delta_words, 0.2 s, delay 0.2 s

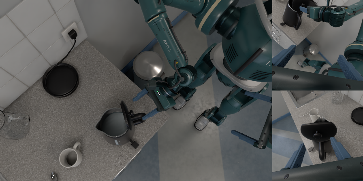R 15 818 190, -66 67 -34, -45 1 89, 66. L 310 666 136, -57 66 49, 27 -41 87, 110. Camera 1114, 0 95 30, 100 0 0

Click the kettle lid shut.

R left 38 down 8 near 10 tipaway 0 L right 0
